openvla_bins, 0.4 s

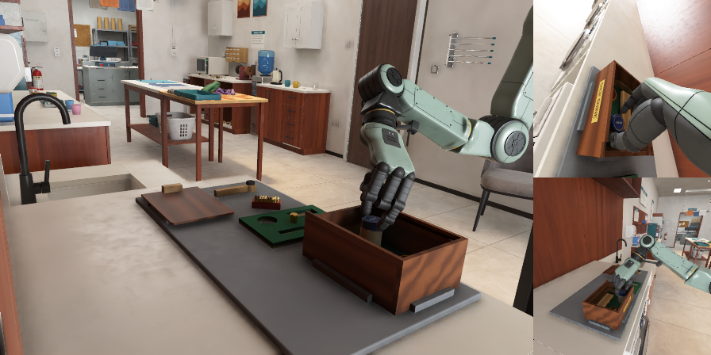R 201 68 775, -30 93 21, 19 28 -94, 31, tips 19 21 149, 20 91 150, 8 53 87, -14 49 78. Base. Camera 371, 4 -96 -28

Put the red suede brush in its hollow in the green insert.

105 98 150 124 130 152 64 128 131 128 128 126 128 128 128 129 128 128 128 128 128 128
